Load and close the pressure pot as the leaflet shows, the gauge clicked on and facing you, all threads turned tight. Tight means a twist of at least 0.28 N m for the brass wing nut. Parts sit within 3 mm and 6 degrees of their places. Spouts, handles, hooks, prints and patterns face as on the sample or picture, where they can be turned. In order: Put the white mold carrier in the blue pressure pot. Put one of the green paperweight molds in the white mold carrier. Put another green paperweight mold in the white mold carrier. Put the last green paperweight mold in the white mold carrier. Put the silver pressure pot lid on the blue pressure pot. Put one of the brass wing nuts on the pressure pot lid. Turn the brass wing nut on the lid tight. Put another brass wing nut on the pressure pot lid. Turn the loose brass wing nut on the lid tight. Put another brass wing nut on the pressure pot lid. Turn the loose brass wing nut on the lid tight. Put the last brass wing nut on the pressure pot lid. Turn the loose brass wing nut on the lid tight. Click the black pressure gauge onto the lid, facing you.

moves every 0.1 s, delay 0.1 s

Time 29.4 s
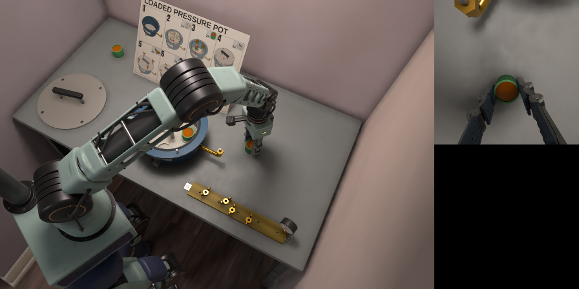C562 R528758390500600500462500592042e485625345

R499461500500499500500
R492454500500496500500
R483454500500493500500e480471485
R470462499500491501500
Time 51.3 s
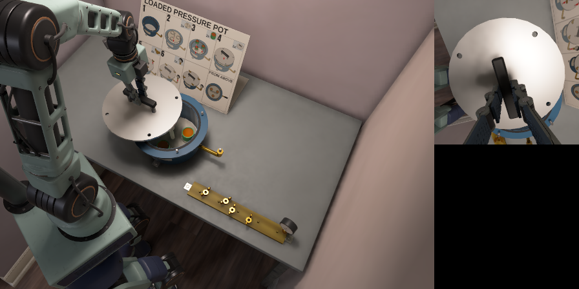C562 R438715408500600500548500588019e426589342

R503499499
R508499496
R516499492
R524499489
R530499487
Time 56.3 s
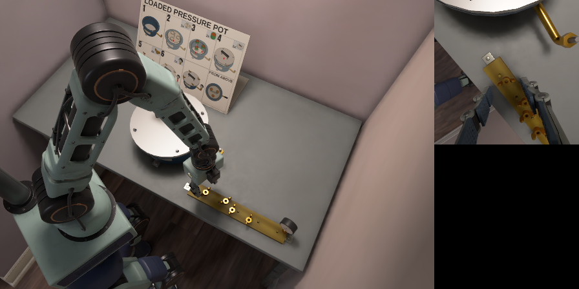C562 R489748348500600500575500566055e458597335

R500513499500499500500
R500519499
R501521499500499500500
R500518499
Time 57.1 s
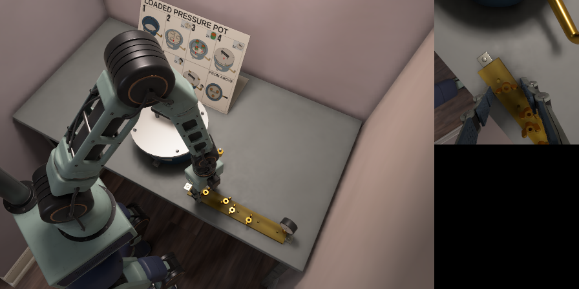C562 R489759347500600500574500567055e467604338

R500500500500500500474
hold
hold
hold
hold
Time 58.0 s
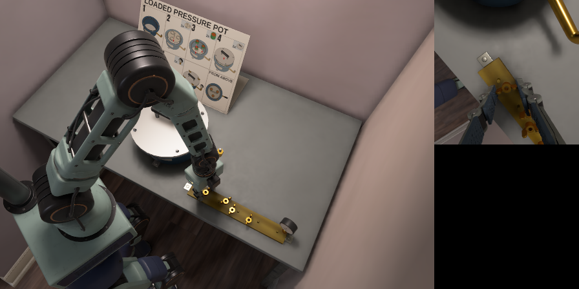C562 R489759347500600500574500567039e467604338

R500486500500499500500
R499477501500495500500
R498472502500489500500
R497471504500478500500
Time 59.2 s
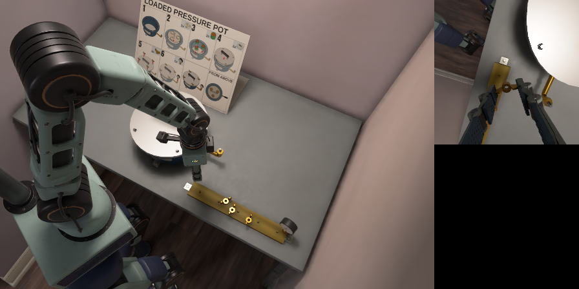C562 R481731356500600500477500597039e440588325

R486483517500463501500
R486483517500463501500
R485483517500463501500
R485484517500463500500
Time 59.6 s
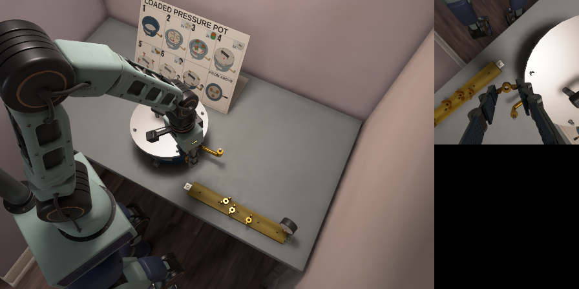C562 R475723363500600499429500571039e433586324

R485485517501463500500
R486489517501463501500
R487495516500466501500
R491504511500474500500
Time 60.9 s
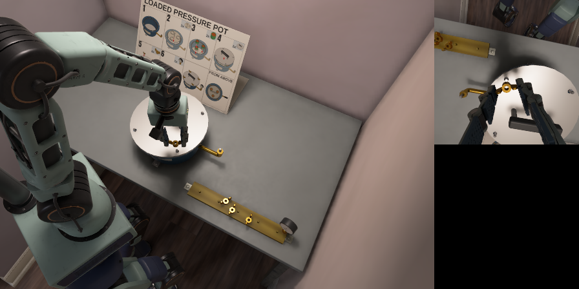C562 R467722372500600500400500503039e434586326

R500514499
R500513500
R500512501e513504503
R499511500e512504502
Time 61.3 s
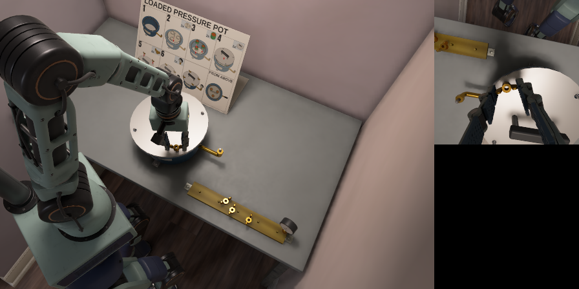C562 R467728372500600500400500503039e440588328

R500508500
R500505500
hold
hold
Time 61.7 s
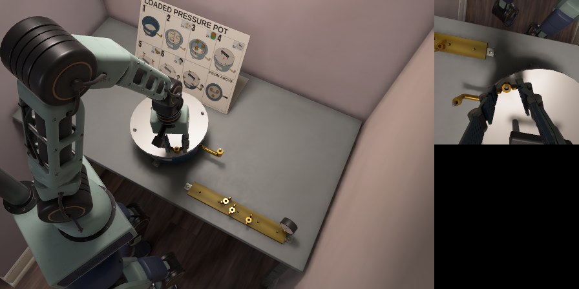C562 R467731372500600499400500503039e442589329

R500503500500520500500
R500503500500540500500
R500503500500549500500
R500502500500549500500
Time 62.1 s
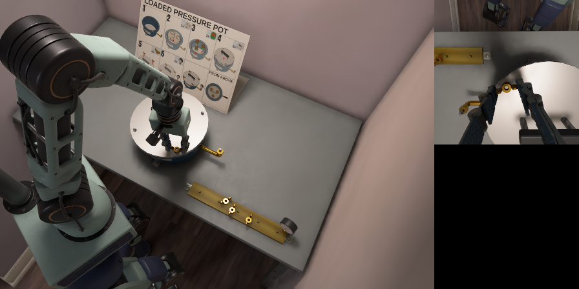C562 R467731372500600500408500539039e440589330

R500502500500550500500
R500502500500550500500
R500502500500550500500
R500502501500547500510
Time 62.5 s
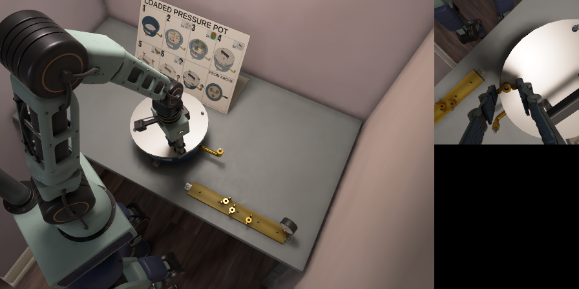C562 R467731372500600500458500591039e438588332

R500502501500530500500
hold
hold
R501499499
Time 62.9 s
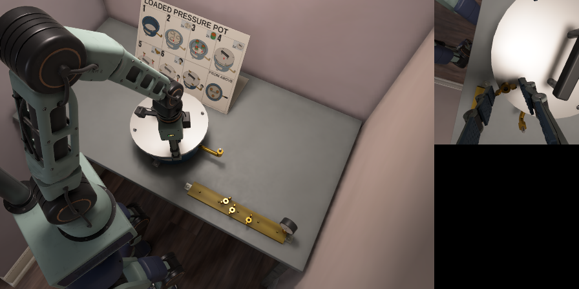C562 R467731373500600500493500600049e437589333

R507496500
R514494501
R515494501
R512496500
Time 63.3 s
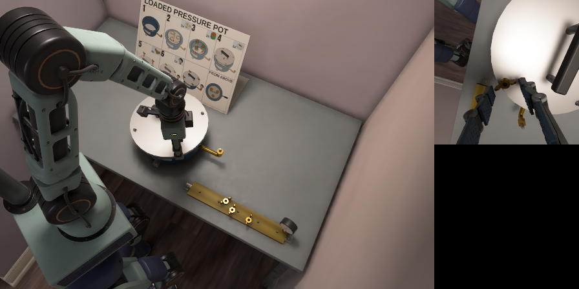C562 R471730373500600500492500600049e438589333

R507498500
hold
hold
R500500500500500500460
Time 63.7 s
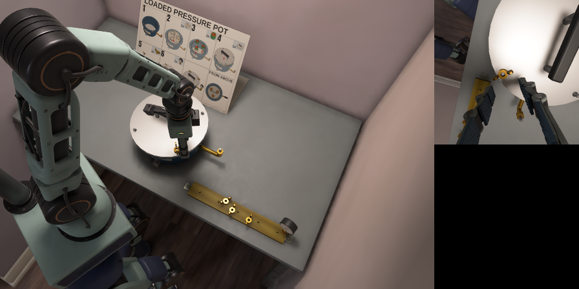C562 R473729373500600500493500600049e438589333

R500500500500500500460
R501500500500500500460
R500500500500500500460
R500500500
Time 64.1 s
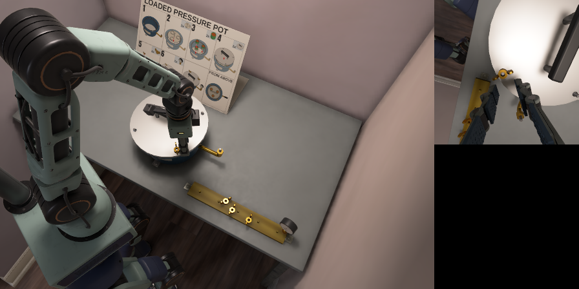C562 R474729373500600500493500600021e439589333

hold
hold
hold
hold
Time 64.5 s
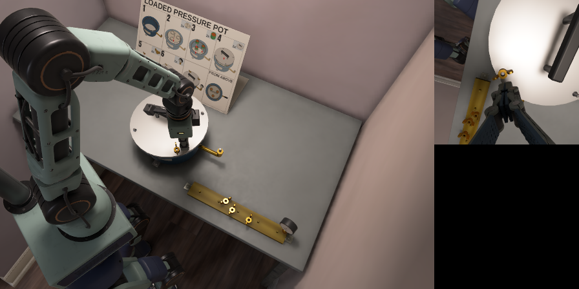C562 R473729373500600500493500600000e439589333

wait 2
R499500498
R496500487
R490500477
R480500482
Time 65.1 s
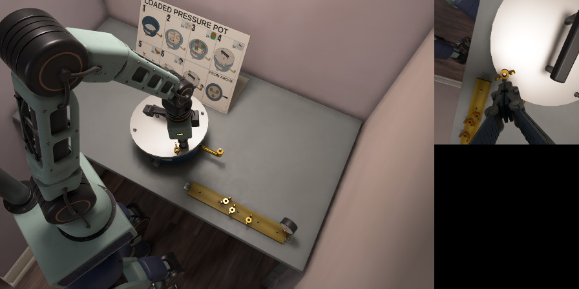C562 R472729369500600500493500600000e436588330

R471500494
R471501510499500500500
R479500523
R495500531
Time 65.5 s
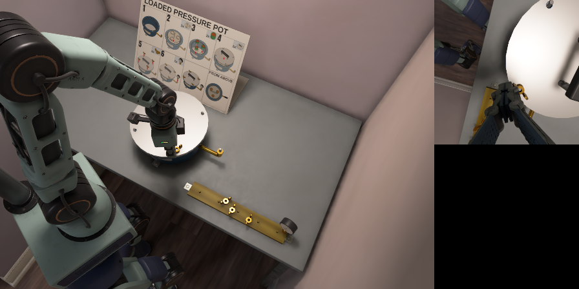C562 R461729369501600500493500600000e431587330

R510500531
R523501520
R531501506
R530500490
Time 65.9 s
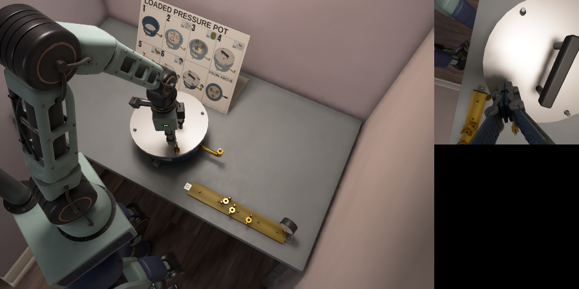C562 R467729379500600499493501600000e438589335

R520500476
R504500469
R490500470
R477500480
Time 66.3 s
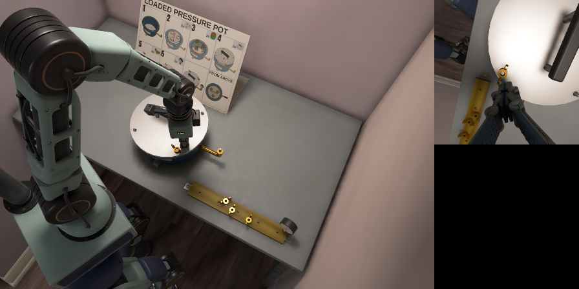C562 R473729369500600500493500600000e436588330

R469500493
R470501510
R480500524
R496501531
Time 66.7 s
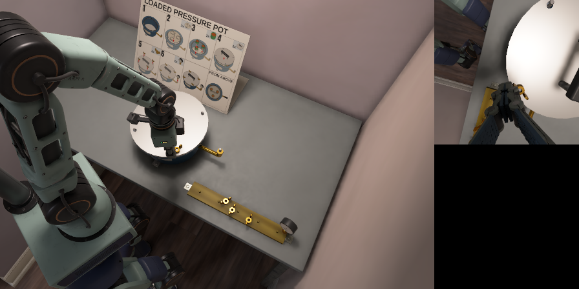C562 R461729369501600500493500600000e431587330

R510501530
R523500520
R531500506
R530500490
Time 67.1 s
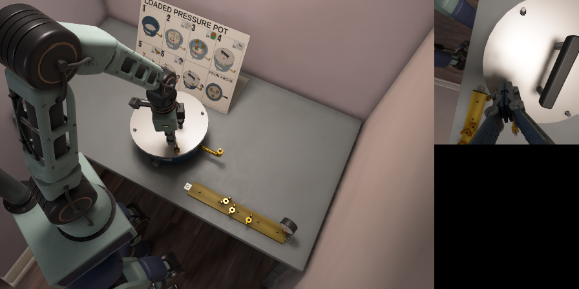C562 R467729379500600499493501600000e438589335

R521500476
R504500469
R490500469
R476501480
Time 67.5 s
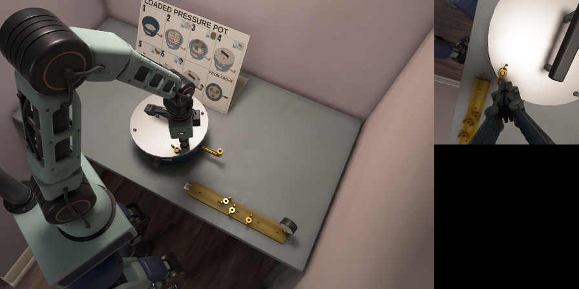C562 R473729369500600500493500600000e437588330

R469500494
R470500511
R480500524
R496501531
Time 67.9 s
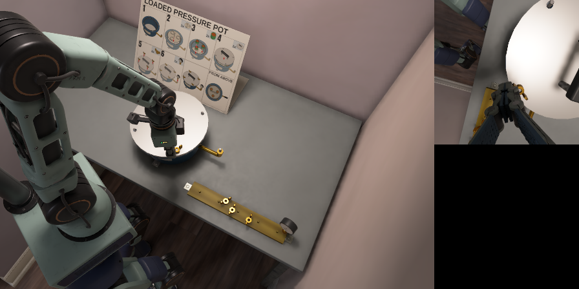C562 R461729369501600500493500600000e432587330

R510501530
R522501517e520506509
R527499502
R520492497
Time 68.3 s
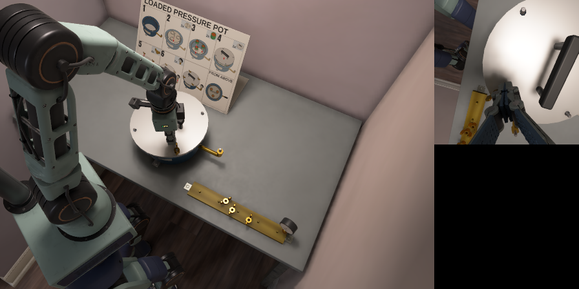C562 R466730378500600499493501600000e438589334

R507486497501500500532
R495487490
R490493482
R493498486
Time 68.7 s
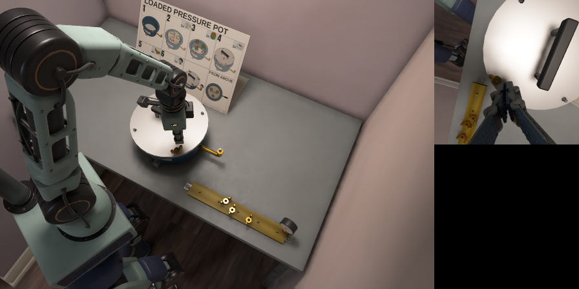C562 R468725375500600500493500600012e433587329

hold
R500500500499500500500
hold
hold
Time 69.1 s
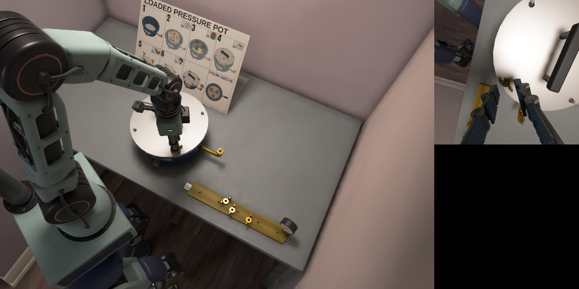C562 R467725372500600500493500600032e432587329

hold
R500504500
R500508500
R501512500
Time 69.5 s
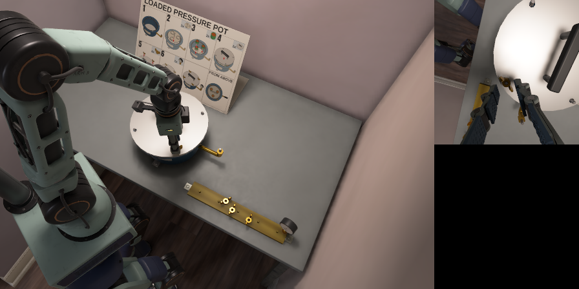C562 R467726372500600500493500600032e434587330

R500514500
R500513500
R500510499
R500505500
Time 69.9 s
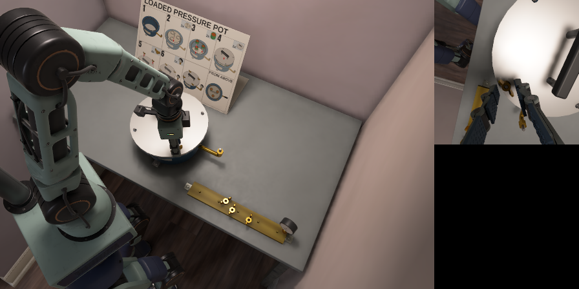C562 R467731372500600500493500600032e438589333

hold
R500500500
R500500500500500500477
hold
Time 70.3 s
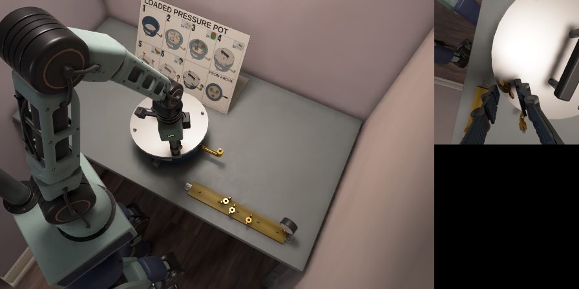C562 R467732372500600500493500600032e438589333

hold
hold
hold
hold
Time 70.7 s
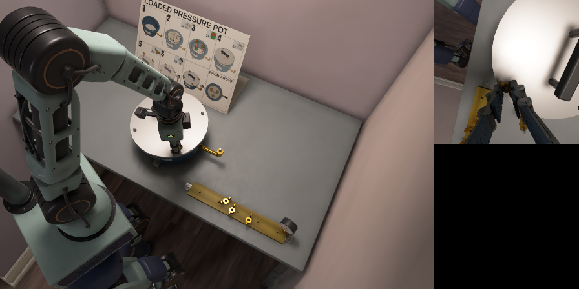C562 R467732372500600500493500600016e438589333

R500500500500504500500
R500500500500523500500
R500500500500543500500
R500500500500552500500
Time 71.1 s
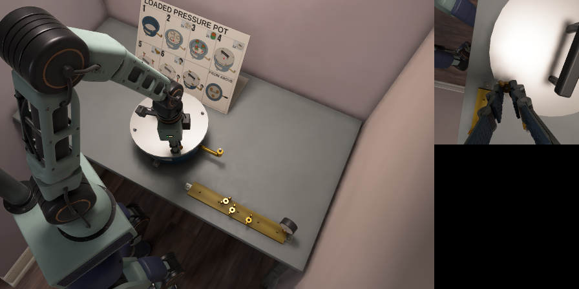C562 R467732372500600500516500599016e437589334

R500500500500550500500
R500500501500533500500
hold
hold
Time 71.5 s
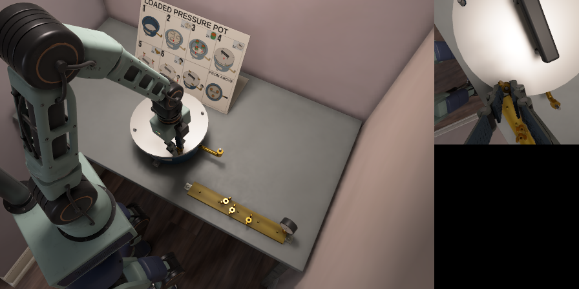C562 R467732372500600500566500575016e436589335

hold
R500500501500502500516
hold
hold
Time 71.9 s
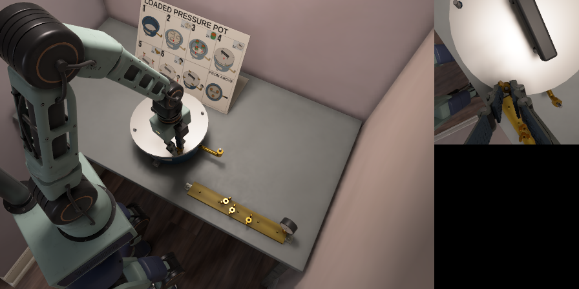C562 R467732372500600500567500574023e436589336

hold
R500500499
hold
hold
hold
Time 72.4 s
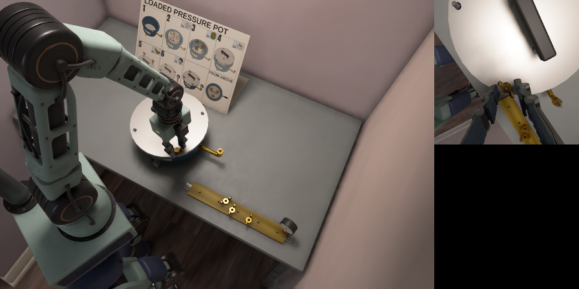C562 R467732372500600500568500573032e436589335

R500494500
R501487499
R505476496
R511471491500501500500
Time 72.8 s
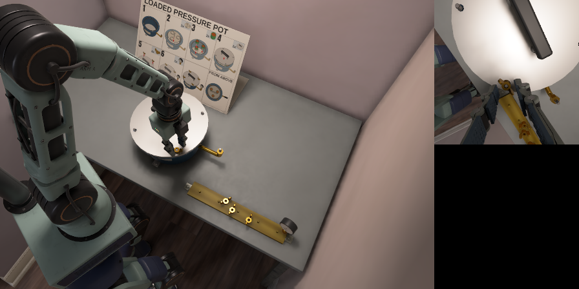C562 R468727372500600500568500573032e432587331

R522484482500502500500
R531504474500503500500
R536517470500503500500
R536522470500502500523
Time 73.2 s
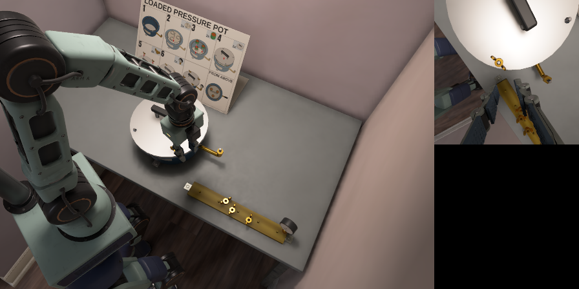C562 R480725362500600500571500571032e435587329

R535523470500502500500
R536523470499503499500
R535523470499503499500
R534523471500503499500
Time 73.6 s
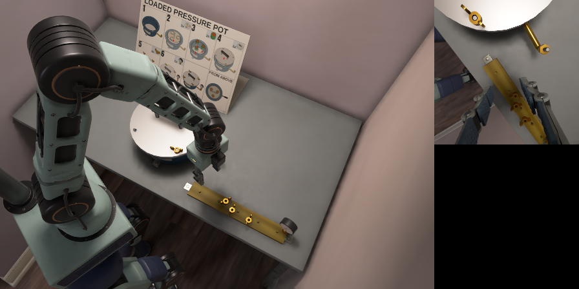C562 R495735349499600500573501568055e450592331

R530525475500503499500
R522526481500502499500e531517496
R512522490e524514497
R505516496500501499500
